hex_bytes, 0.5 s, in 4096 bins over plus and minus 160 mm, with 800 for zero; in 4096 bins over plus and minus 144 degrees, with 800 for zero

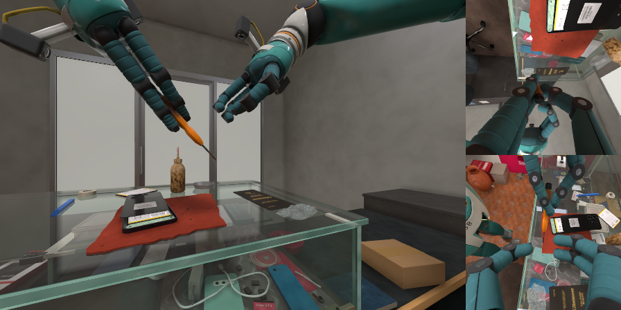R -8 -62 239, -61 76 -22, -46 -10 88, 28, tips 0 -23 130, 12 22 131, -12 22 131. L -89 -62 221, 49 76 43, -50 -15 85, 0, tips 0 3 142, 12 -14 157, -12 -6 154. Base. Head -22 0. Camera 112, 0 0 100, 100 0 0

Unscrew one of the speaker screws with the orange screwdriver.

8BB8129587FC83E860C648008008008008008008008008007F97FB808800800800FFF800800800800800800800800800800800800800800
